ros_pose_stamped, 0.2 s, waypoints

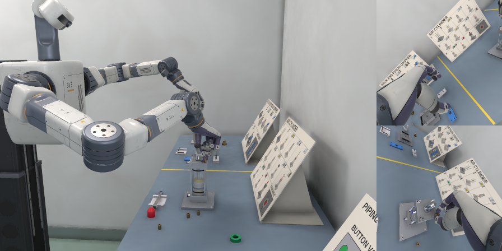R 581 -25 174, -1 -1 -100, 65 76 -1, 0, tips 14 38 124, 16 58 125, 6 44 68, -10 40 60, -21 40 54. L 499 370 273, 0 0 -100, -98 17 0, 72, tips 15 -4 124, 23 -90 126, 6 -90 125, -10 -40 66, -21 -39 59. Base. Camera 629 -1146 517, -9 98 -20, 100 9 -1
right_pose: {position: {x: 0.5806, y: -0.0251, z: 0.1741}, orientation: {x: -0.345, y: -0.939, z: 0.004, w: 0.001}}
right_gripper: {position: 0.0000}
right_thumb: {thumb_x: 0.0141, thumb_y: 0.0377, thumb_z: 0.1235}
right_index: {index_x: 0.0163, index_y: 0.0578, index_z: 0.1249}
right_middle: {middle_x: 0.0063, middle_y: 0.0435, middle_z: 0.0678}
right_ring: {ring_x: -0.0098, ring_y: 0.0400, ring_z: 0.0599}
right_little: {little_x: -0.0211, little_y: 0.0398, little_z: 0.0539}
left_pose: {position: {x: 0.4994, y: 0.3701, z: 0.2730}, orientation: {x: -0.643, y: 0.766, z: -0.001, w: 0.001}}
left_gripper: {position: 0.0717}
left_thumb: {thumb_x: 0.0149, thumb_y: -0.0035, thumb_z: 0.1244}
left_index: {index_x: 0.0233, index_y: -0.0902, index_z: 0.1256}
left_middle: {middle_x: 0.0058, middle_y: -0.0903, middle_z: 0.1254}
left_ring: {ring_x: -0.0096, ring_y: -0.0397, ring_z: 0.0663}
left_little: {little_x: -0.0210, little_y: -0.0386, little_z: 0.0592}
base: {forward: 0.0000, left: 0.0000, turn_left: 0.000}

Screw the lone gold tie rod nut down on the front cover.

right_pose: {position: {x: 0.5812, y: -0.0243, z: 0.1741}, orientation: {x: -0.569, y: -0.822, z: 0.004, w: -0.002}}
right_thumb: {thumb_x: 0.0159, thumb_y: 0.0471, thumb_z: 0.1203}
right_index: {index_x: 0.0177, index_y: 0.0484, index_z: 0.1215}
right_middle: {middle_x: 0.0063, middle_y: 0.0435, middle_z: 0.0648}
right_ring: {ring_x: -0.0098, ring_y: 0.0410, ring_z: 0.0569}
right_little: {little_x: -0.0211, little_y: 0.0408, little_z: 0.0519}
left_pose: {position: {x: 0.4994, y: 0.3703, z: 0.2728}, orientation: {x: -0.643, y: 0.766, z: -0.001, w: 0.001}}
left_gripper: {position: 0.0716}
left_thumb: {thumb_x: 0.0149, thumb_y: -0.0038, thumb_z: 0.1244}
left_index: {index_x: 0.0233, index_y: -0.0902, index_z: 0.1257}
left_middle: {middle_x: 0.0058, middle_y: -0.0910, middle_z: 0.1254}
left_ring: {ring_x: -0.0096, ring_y: -0.0398, ring_z: 0.0665}
left_little: {little_x: -0.0209, little_y: -0.0390, little_z: 0.0584}
base: {forward: 0.0000, left: 0.0001, turn_left: 0.000}
